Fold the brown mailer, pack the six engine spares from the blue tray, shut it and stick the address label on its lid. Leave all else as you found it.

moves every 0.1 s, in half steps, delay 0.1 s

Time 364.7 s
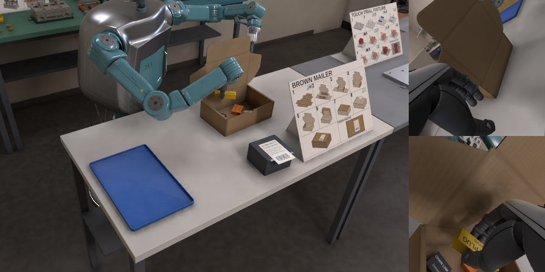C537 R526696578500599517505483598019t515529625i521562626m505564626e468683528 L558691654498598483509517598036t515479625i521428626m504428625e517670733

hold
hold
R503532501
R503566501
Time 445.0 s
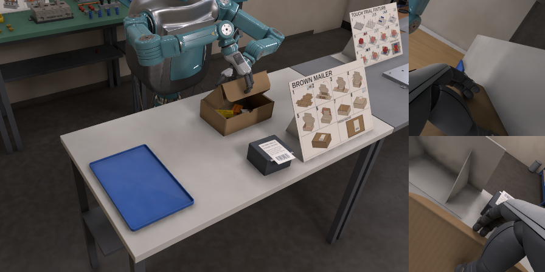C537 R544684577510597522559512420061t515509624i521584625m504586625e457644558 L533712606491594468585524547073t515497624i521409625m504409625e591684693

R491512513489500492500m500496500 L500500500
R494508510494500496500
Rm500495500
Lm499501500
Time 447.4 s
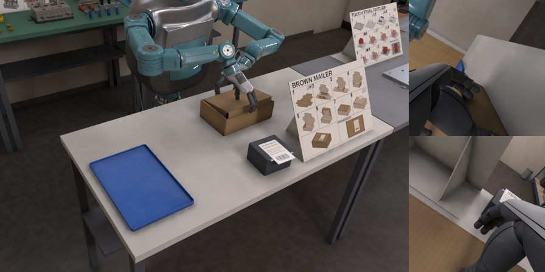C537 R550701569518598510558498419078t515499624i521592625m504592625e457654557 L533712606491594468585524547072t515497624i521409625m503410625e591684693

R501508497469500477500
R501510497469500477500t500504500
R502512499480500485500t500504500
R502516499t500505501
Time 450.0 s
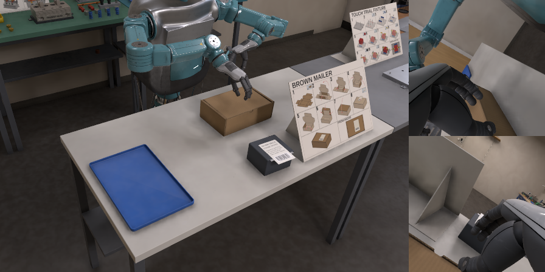C537 R545688565533594489556471422042t515518624i521576625m504574625e449649555 L543692623491594468585524547041t515481624i521425625m504425625e597673709

Rt500476500i495525499m502472461
Rt500478498i495518498m502481457
Rt500486497i497511497m501493473
hold
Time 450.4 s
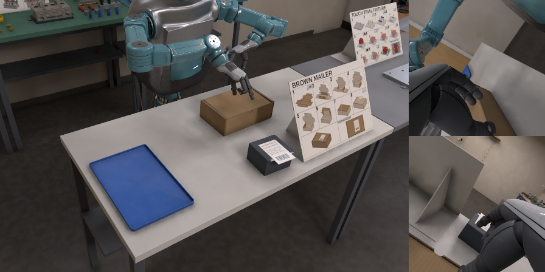C537 R545688565533594489556471422066t515492624i516602625m506544581e449649555 L543692623491594468585524547041t515482624i521425625m504425625e597673709

Rm500500497
hold
hold
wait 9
R502500486515506504500t500510502i499490502 L504492467510492502500t500495500i500505500m500505500
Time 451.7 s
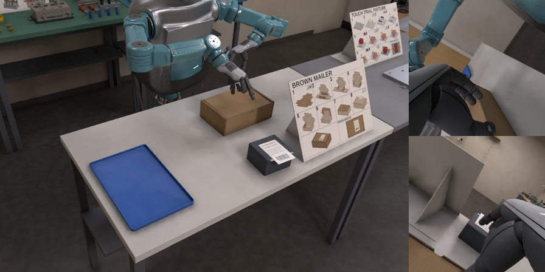C537 R545688565533594489556471422072t515488623i516606624m506544575e449649555 L543692623491594468585524547041t515482624i521425625m504425625e597673709

R503498470530510508500t500516502i499484502 L506482435521482501500
R503498461537512507500t500516501i500485501 L508480419525478501500i500505500m500505500
R504498463537512507500t500511500i500489500 L509480421525478501500t500497500i500505500m500505500
R506498466536512510500t500510500i500490500 L508480423525478501500t500497500i500505500m500505500
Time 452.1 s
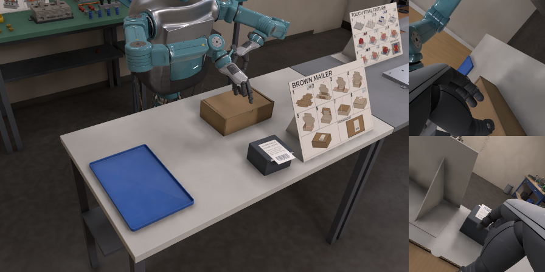C537 R545688560529595507551491414048t515504625i515589626m506544575e448649555 L544689610493598481578517560031t515477624i521431625m504430625e595668690

R506500466536512510500t500512500i500489500 L508482428522480500500t500497500i500505500m500505500
R505500464535512508500t500512500i500489500 L504488454513488500500t500497500i500505500m500505500
R503500465535512508500t500510500i500490500 L501496484504494500500t499496500i500505500m500505500
R504500467535512508500t500507500i500494500 Li500505500m500505500
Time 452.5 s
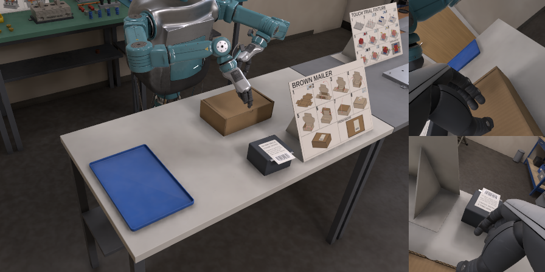C537 R546688553524592530542518411028t515517625i515576626m506544575e451650556 L545686598494600494570509571022t516474624i521437625m504437625e592664678

R503502465537514507500t500502500i500496500 Lt500496500i500505500m500505500
R502502463537514509500t500499500i500497500 Lt500496500i500505500m500505500
R505502464536512510500t501504499i501494499m500500498 Lt500496500i500506500m500505500
R505502464535512508500t500502500i500500499m500500499 Lt500496500i500506500m500505500
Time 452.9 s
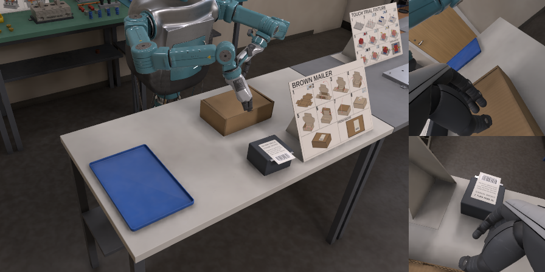C537 R547688546523582552532544416022t515521625i515571626m506544575e458651557 L545686598494600494570509571011t515469624i521443626m504443626e592664679

R504502467532512507500i500501500 Lt500496500i500505500m500506500
R501502479520508506500m500500501 Lt500496500
Lt500496500
Lt500496500
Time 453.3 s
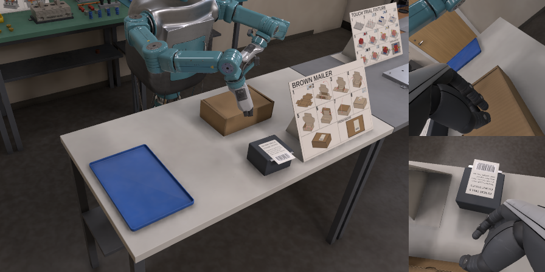C537 R547688542523572566524561425020t515523625i516571625m506544574e465651560 L546686598494600494570509571000t515464624i521449626m504449626e592664679

Lt500495500
Lt500495500
R497500499 Lt500498500i500501500 B500499501
R495500498 Lt501493497i499506497m500502498 B501498503
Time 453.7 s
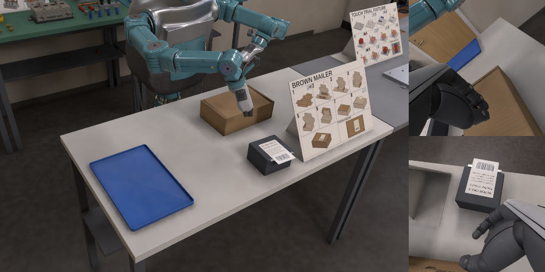C537 R547688542523572566524561425020t515523625i516571626m506544574e465651560 L545686598494600494570509571000t515460625i521449626m504450626e592664679

R489500496500502500500 Lt501486494i499511495m500505497 B501497506
R487500495500504500500 Lt502480492i499513494m500506497 B501497508
R483500497500506500500e475496490 Lt502488496i499507497m500502499 B501496510
R481500498500506500500 Lt501497499i500499500m500499501e503492501 B502494512
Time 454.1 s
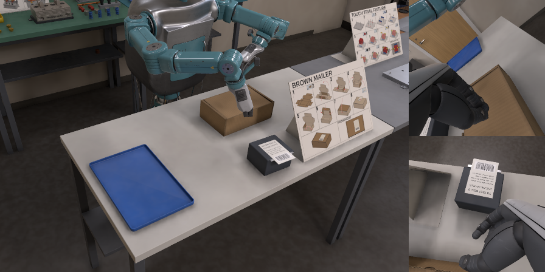C537 R547688541523572565524561424020t515523625i516571626m506544574e463651557 L547686599494600494568509572000t514459624i522453624m504452624e591664680

R476500496500506500500 Lt501499499i500498500m500498501 B502493515
R472500493500506500500 Li500501499m500499500 B503492516
R471500494500506500500 L501500502 B503491517
R471500494500508500500 Lm500501500 B503491519
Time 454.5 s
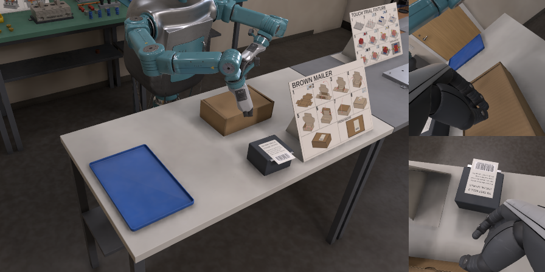C537 R547688541523572565524561424020t515523625i516571626m506544574e461651552 L549686599494600493565509575000t514459623i522449625m504451625e591663683

R466500494500508500500 B503491521
R464500495500508500500 B503490521
R463500493500510500500 Lt501498500 B503489522
R463500491500510500500 B504489523
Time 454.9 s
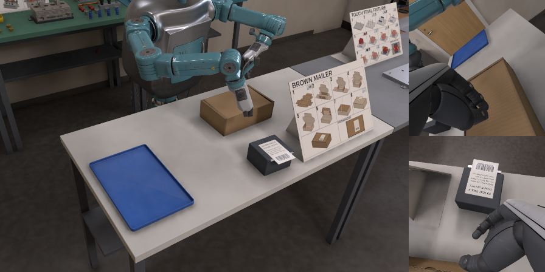C537 R547688542523572565525560424020t515523625i516571626m506544574e459652546 L552686601495600493561509579000t514459623i521449625m504451625e589663687

R463500493500508500500 B504489523
R464500495501508502500 Lt501497499 B503490523
R462500494501510502500 B503490523
R462500494500510500500 B504489522
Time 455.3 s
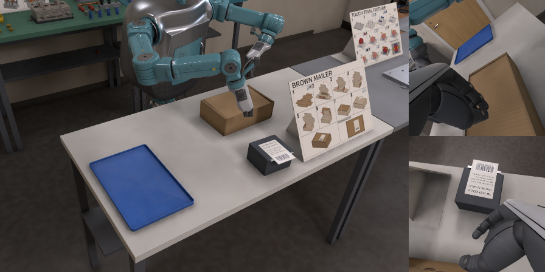C537 R547688541523572565525560424020t515523625i516571626m506544574e458652539 L555686603495600493555509583000t514459624i521449625m504451625e586663691

R465500492502508499500 B504489521
R468500493502508499500 B503490521
R467500496500508500500 B503491520
R470500497500506500500 B503492518
